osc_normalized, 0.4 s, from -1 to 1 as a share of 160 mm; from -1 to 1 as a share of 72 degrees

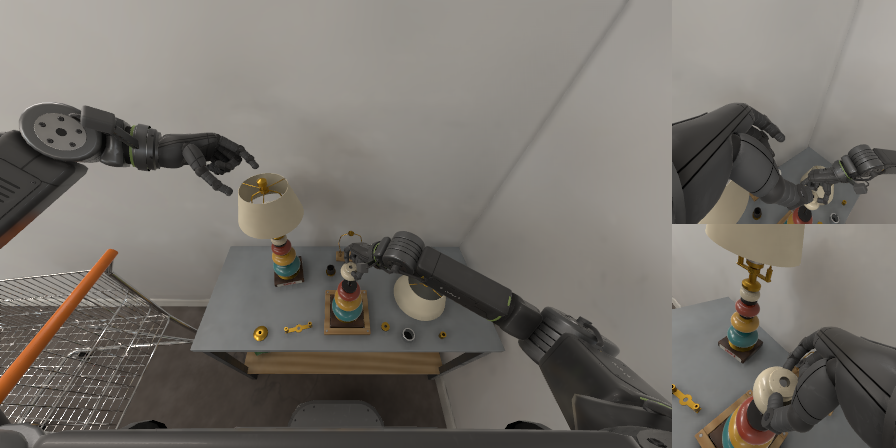R 455 -36 315, -15 31 -94, 93 35 -3, 17, tips 14 18 92, 15 56 93, 5 38 52, -9 36 47, -18 35 43. L 449 164 629, -27 -75 -61, -91 40 -8, 39, tips 13 -4 105, 12 -74 105, 6 -36 62, -8 -34 55, -18 -33 50. Base. Head 0 48. Camera 133 1 858, 67 0 -74, 0 -100 0

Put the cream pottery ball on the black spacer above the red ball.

[0.005, 0.003, -0.285, 0.000, 0.000, 0.000, 0.94, -0.003, 0.018, -0.007, 0.004, -0.028, -0.015, 0.000, 0.000, 0.000, 0.000, 0.000, 0.000, 0.000, 0.000, 0.000, 0.000, 0.000, 0.000, 0.000, 0.000, 0.000, 0.03, 0.000, 0.000, 0.000, 0.000, 0.000, 0.000, 0.000, 0.000, 0.000, 0.000, 0.000, 0.000, 0.000, 0.000, 0.000, 0.000, 0.000, 0.000, 0.000, 0.000]
